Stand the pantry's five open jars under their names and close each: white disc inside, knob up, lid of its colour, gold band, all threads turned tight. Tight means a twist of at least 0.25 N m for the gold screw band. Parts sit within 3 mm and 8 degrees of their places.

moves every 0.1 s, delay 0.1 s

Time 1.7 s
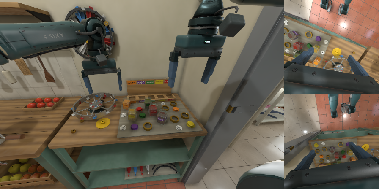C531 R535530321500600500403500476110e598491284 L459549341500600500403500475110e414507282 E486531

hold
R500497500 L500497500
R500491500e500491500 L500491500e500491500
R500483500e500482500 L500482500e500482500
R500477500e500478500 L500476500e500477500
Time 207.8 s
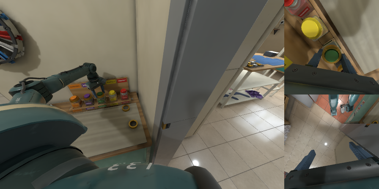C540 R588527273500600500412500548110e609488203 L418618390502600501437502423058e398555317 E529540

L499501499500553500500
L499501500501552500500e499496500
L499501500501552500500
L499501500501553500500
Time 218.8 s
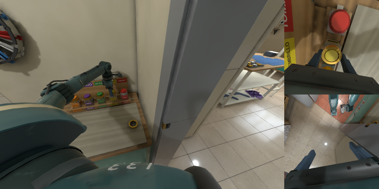C540 R588527273500600500412500548110e609488203 L439618396500600500522500403058e412563325 E529540

L500502501500547500500
L500502500500551500500
L500502500500553500500
L500502500500552500500
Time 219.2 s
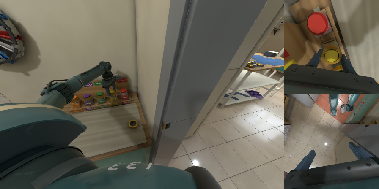C540 R588527273500600500412500548110e609488203 L439618396500600501455501411058e412562325 E529540

L499502500500552500500
L499502500500552500500e498495501
L499502499500552501500
L499502499500552501500
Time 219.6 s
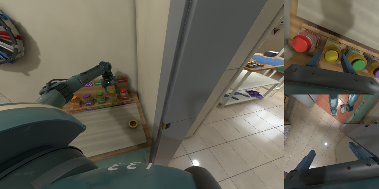C540 R588527273500600500412500548110e609488203 L439619396501600501405501470058e412561325 E529540

L498502499499551501500
L498502500499552501500
L498502500499552501500
L498502500500552501500
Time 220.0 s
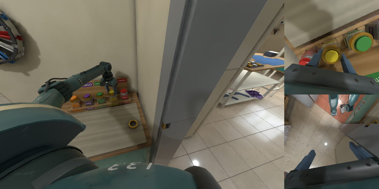C540 R588527273500600500412500548110e609488203 L439619396501600501412500547058e411560325 E529540

L498502500500552501500
L498502500500551501500
L497502500500551501500e499496502
L497502501500552501500
